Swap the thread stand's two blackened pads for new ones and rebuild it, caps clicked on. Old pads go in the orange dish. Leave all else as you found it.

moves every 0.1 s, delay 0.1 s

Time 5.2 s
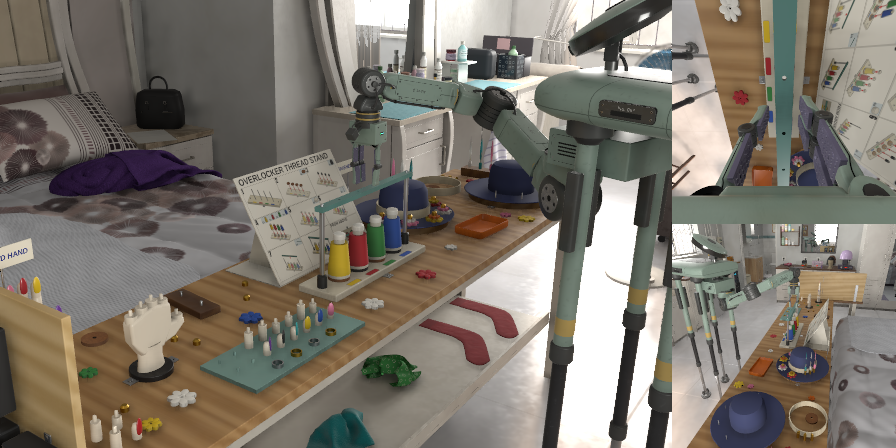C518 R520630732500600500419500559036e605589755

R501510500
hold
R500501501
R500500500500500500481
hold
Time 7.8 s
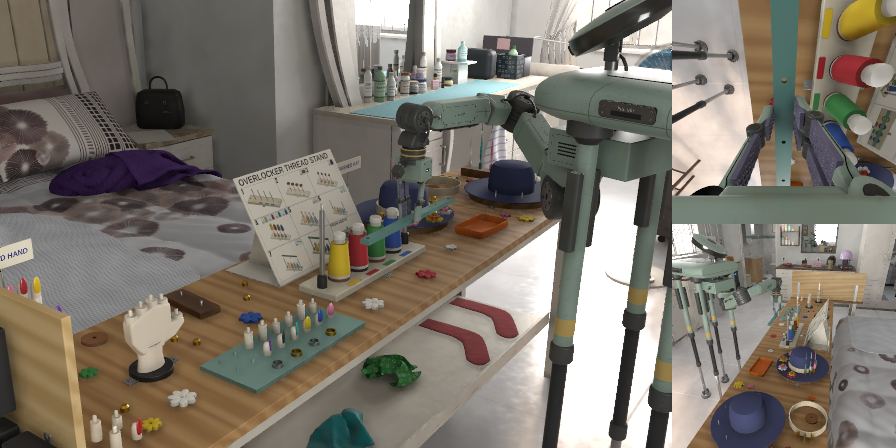C518 R550653711500600500419500559024e624595763

R521550484
R519552486
R516552488
R511546491
R507538495
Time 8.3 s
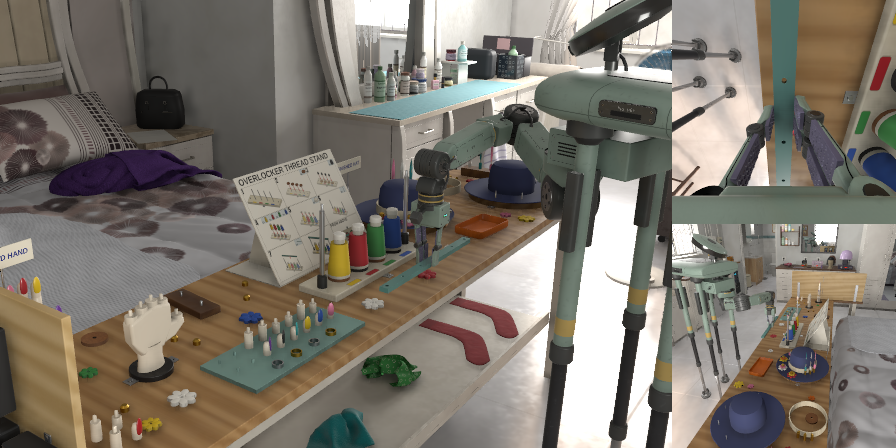C518 R559680703501600500419501559024e623604766

R503525498
R501514499
R500506500
hold
hold
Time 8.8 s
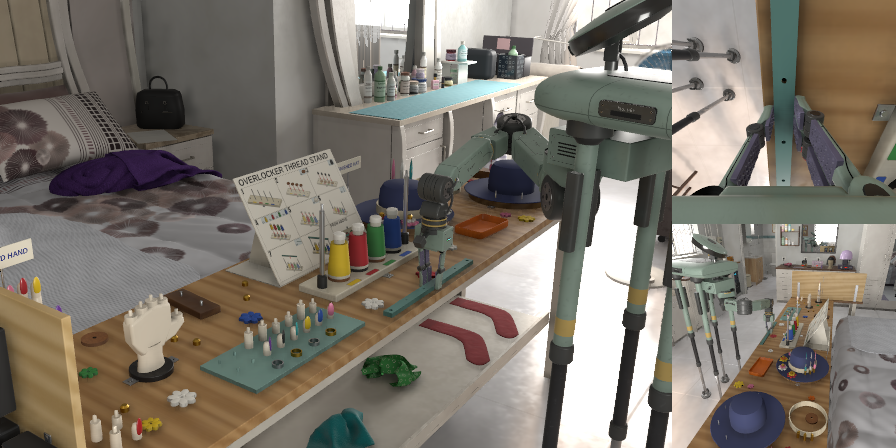C518 R560689703500600500419500559024e621608766

R500500500500500500510
hold
hold
hold
R500499500
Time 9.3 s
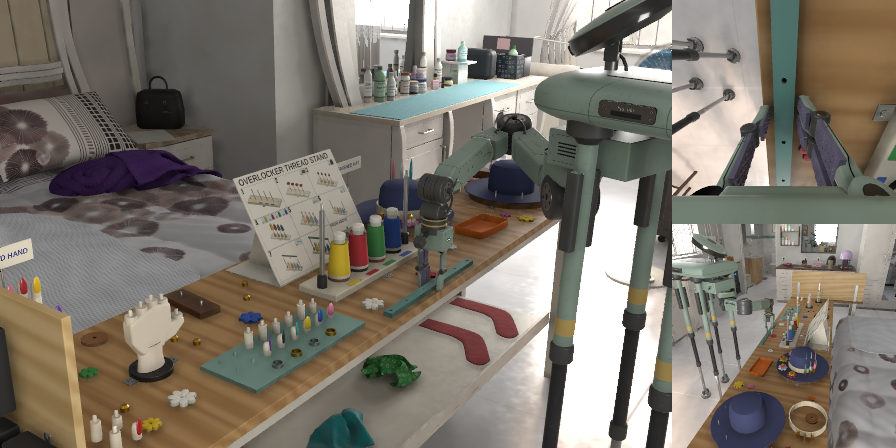C518 R560689703500600500419500559034e621608766

R500496500
R500490501500499500500
R499477505500494500500
R496465510500487500500
R493458520500478500500
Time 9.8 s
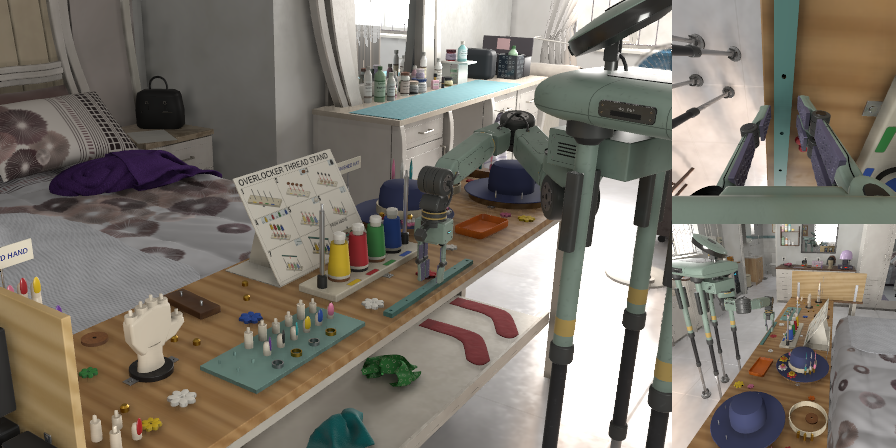C518 R560683704500600500416500555034e623606766

R490458530500471500508
R489464536500468500500
R490468538500466500500
R491474537500466500500
R492476539500466500500
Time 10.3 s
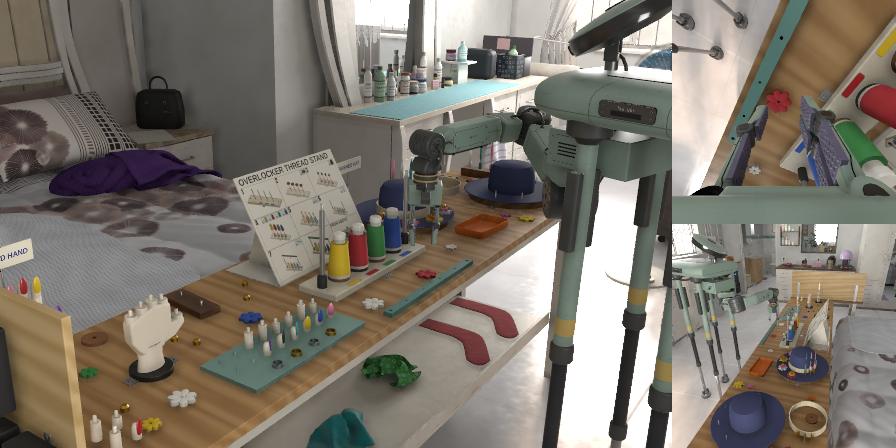C518 R555662722500600499400500499042e634603766

R492478540501467500500
R491479541501466500500
R489482541501467500500
R485484543501467500500e495497499
R478487545501468500500e488489497
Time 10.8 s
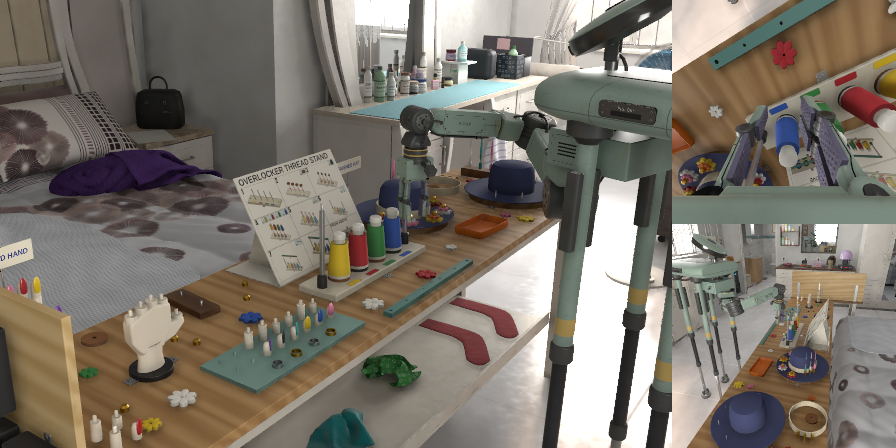C518 R550652743500600499417500444042e635606767

R472490543501470500500
R474499534501478500500
R480508523501487500500
R489517512501494500500
R495521504
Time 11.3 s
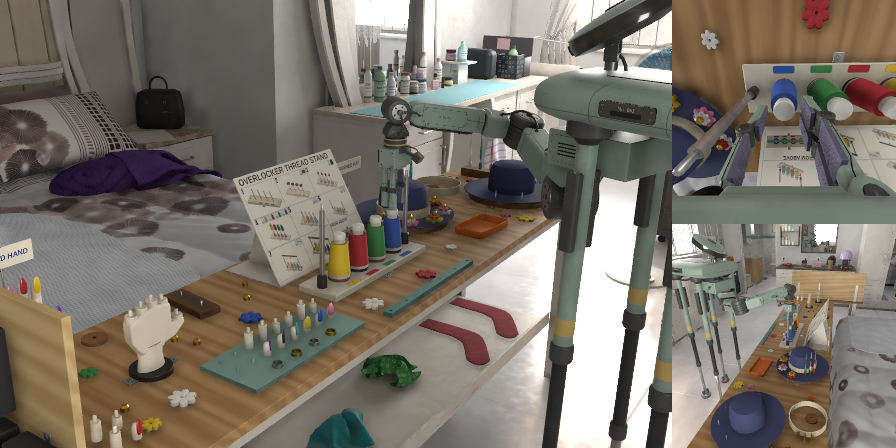C518 R539652758501600500440500420042e628606766

R500517500
R500508499500500501479
hold
hold
hold
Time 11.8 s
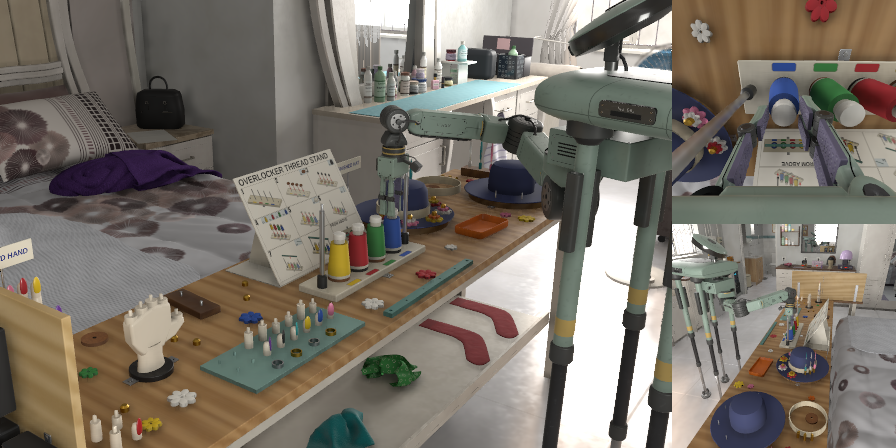C518 R539657758500600500441500419035e628609767

hold
hold
hold
hold
hold
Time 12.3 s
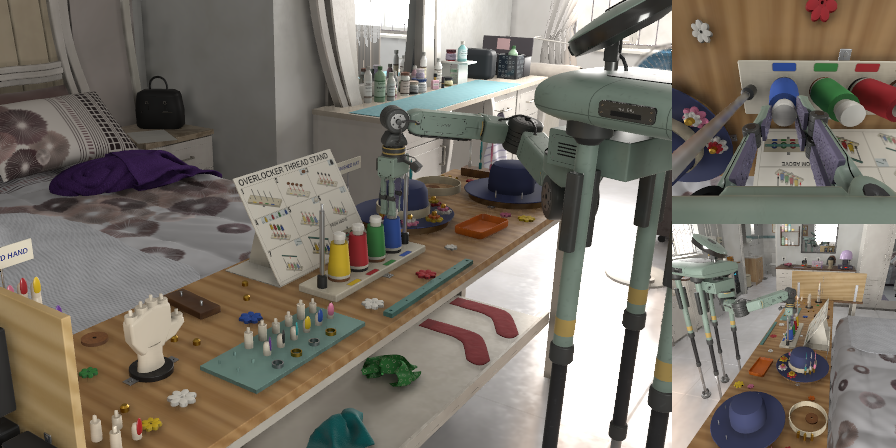C518 R539657758500600500441500419030e628609767

hold
R500494500
R500487500
R500481500
R502480498
R508486494
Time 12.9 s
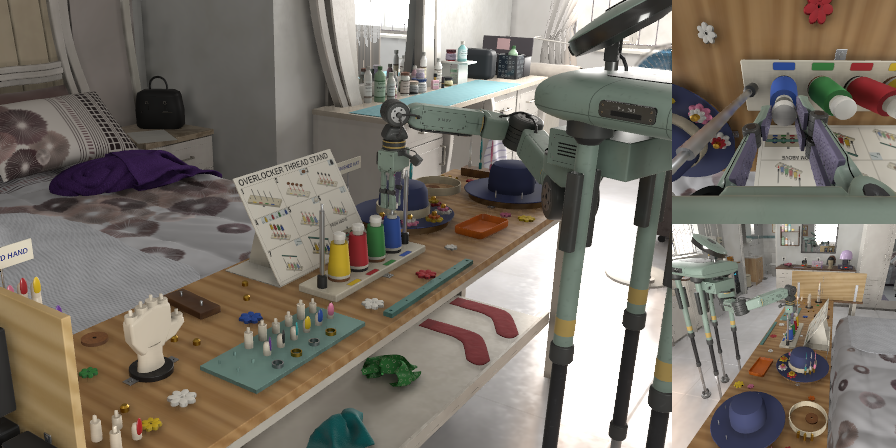C518 R539652758500600500441500419030e627607767

R516490489
R526500481
R531512475
R528527476
R523537480
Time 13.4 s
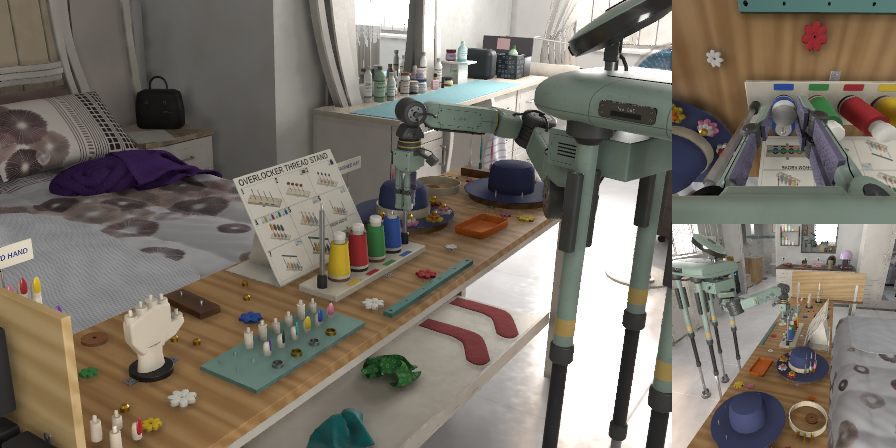C518 R550652749499600501441500419030e636606767

R517545484
R516548486
R514549488
R512547490
R508541493
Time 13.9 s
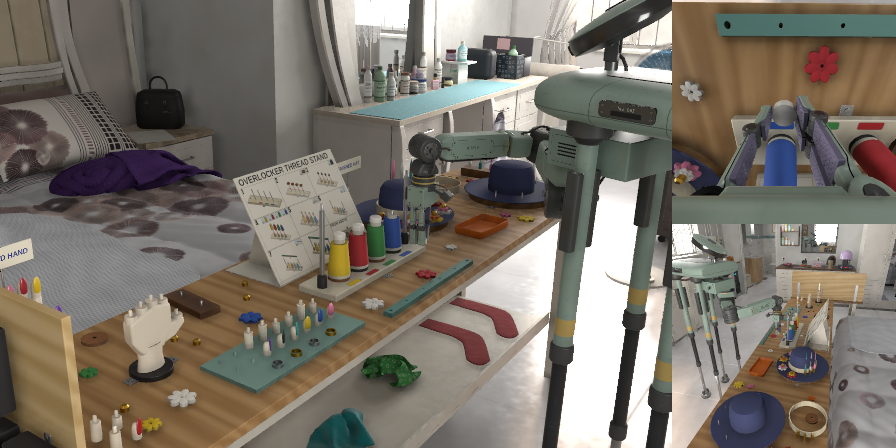C518 R559678741500600500441500419030e645619768

R504535496
R501523499
R500513500
R500505500
hold
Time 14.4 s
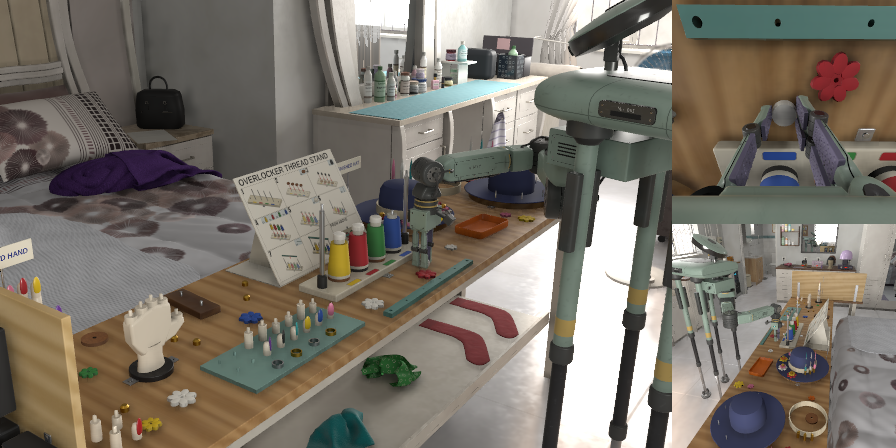C518 R560689740500600500441500419030e646624768

hold
R500500500
R500500500500500500510
hold
hold
hold
